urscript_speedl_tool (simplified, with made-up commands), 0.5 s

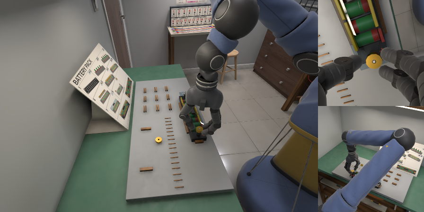R 126 421 377, 0 100 0, 95 0 -31, 26, tips 0 -25 177, 15 24 178, -15 24 178. Base. Camera 1332, -3 64 77, 100 5 0

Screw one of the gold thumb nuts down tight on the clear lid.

speedl(in_tool([-0.006, 0.004, 0.001, 0.00, 0.00, -1.83]), a=5)
rq_move(212)
set_thumb([0.000, 0.000, 0.000])
set_index([0.000, 0.000, 0.000])
set_middle([0.000, 0.000, 0.000])
set_base([0.000, 0.000, 0.000])
